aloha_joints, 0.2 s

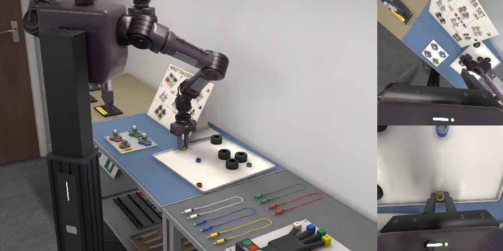R joints 42 56 -86 94 -53 -27 61, 355 -274 22, 0 0 -100, -83 55 0, 22. L joints 152 -5 -130 95 -36 58 -164, 440 -50 501, 0 0 -100, 0 -100 0, 110. Torso joints 857. Base. Camera -1547 -992 971, 87 32 -38, 34 -94 0
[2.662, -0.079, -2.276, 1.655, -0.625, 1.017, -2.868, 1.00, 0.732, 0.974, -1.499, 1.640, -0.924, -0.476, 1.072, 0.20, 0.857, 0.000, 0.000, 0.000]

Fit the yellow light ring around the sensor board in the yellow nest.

[2.662, -0.078, -2.276, 1.656, -0.625, 1.017, -2.867, 1.00, 0.743, 0.997, -1.487, 1.680, -0.955, -0.479, 1.094, 0.00, 0.857, 0.000, 0.000, -0.001]
